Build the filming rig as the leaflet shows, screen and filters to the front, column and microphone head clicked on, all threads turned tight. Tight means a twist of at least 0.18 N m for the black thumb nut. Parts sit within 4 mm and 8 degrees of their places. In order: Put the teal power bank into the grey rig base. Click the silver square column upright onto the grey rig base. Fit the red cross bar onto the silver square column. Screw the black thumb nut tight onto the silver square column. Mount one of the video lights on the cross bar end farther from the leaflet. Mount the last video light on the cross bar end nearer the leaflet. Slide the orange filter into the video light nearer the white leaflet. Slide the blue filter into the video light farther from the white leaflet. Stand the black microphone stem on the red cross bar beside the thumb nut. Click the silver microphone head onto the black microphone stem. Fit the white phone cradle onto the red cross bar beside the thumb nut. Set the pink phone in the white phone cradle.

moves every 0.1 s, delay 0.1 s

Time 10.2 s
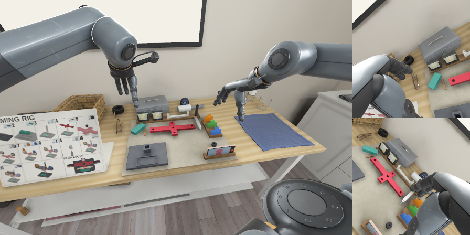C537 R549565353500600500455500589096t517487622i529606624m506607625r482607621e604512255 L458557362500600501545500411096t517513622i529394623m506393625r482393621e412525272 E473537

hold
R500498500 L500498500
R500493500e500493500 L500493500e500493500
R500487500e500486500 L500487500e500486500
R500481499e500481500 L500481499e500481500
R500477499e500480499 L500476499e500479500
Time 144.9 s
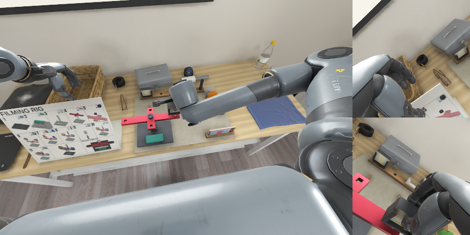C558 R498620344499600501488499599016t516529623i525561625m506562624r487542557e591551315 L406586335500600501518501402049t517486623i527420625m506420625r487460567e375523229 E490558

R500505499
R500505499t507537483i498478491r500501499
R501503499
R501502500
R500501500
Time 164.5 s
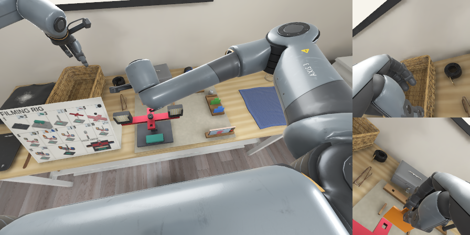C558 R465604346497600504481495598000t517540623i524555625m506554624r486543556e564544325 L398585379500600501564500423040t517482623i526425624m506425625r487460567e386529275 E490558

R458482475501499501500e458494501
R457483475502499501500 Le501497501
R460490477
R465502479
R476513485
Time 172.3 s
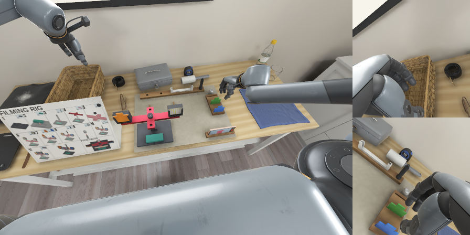C558 R565629368500600497483503598026t517525623i525568625m506568624r487540566e617534284 L398584379500600501564500423040t517482623i526425624m506425625r487460567e386528275 E490558

R500537500
R499526499e496514509
R499513499
hold
R500500500
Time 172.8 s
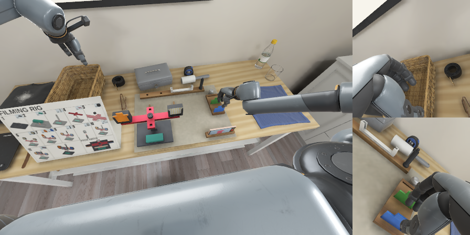C558 R566646368500600497483503598026t517525623i525568625m506568624r487540566e615543289 L398584379500600501564500423040t517482623i526425624m506425625r487460567e386528274 E490558

hold
R500501500t500503500i500497500m500498500
R500506500500501499500t500505500i499495500m500496500
R500511500i499495500m500496500
R500512500t500504500i499494500m500495500
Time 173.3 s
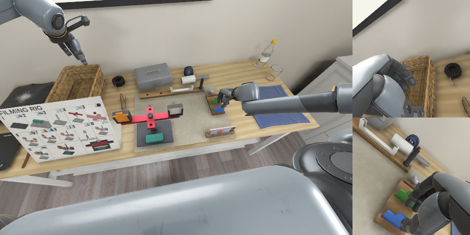C558 R566648368501600497483503599020t517528623i525565625m506565624r487540566e615544290 L398584379500600501564500423040t517482623i526425624m506425625r487460567e386528275 E490558

R500512500t500504500i499494500m500495500
R500509500t500504500i499494500m500495500
R500507500t500504500i499494500m500495500
Rt500504500i499494500m500495500
Rt500504500i499494499m500495500
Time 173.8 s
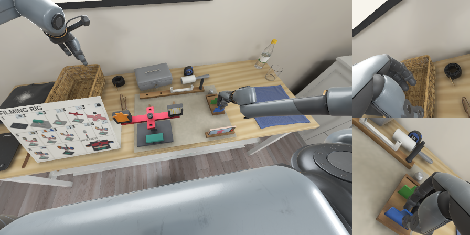C558 R566653368501600497483503599007t517534623i524556625m506558624r487540566e614548291 L398584379500600501564500423040t517482623i526425624m506425625r487460567e386528275 E490558

Rt500504500m500495500
Rt500501500i500498499m500498500
R500497499t501509497i500494498m500497498r500500499
R500494500t502519493i499490496m500493496r500500497
R500492500t503526489i499486494m500490494
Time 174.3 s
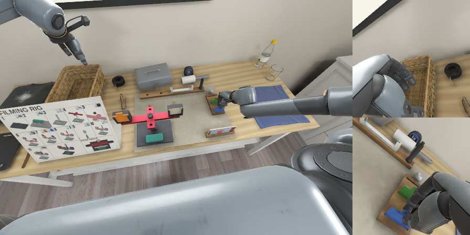C558 R566653368501600497484503599000t517537624i524553625m506554624r487541566e614548291 L398584379500600501564500423040t517482623i526425624m506425625r487460567e386528274 E490558

R500491500t503524489r500500497
R500489500t504524490i499485494m500489495r500500497
R500488500
R500492500r500500497
hold
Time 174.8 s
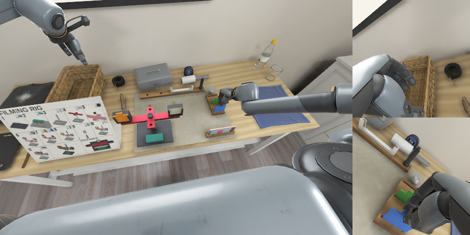C558 R566648368501600497484503599000t516538623i524553625m506553624r487541562e615544290 L398584379500600501564500423040t517482623i526425624m506425625r487460567e386528275 E490558

Rm500490494r500500497
hold
R500498500
R500487500r500501499
R498476499
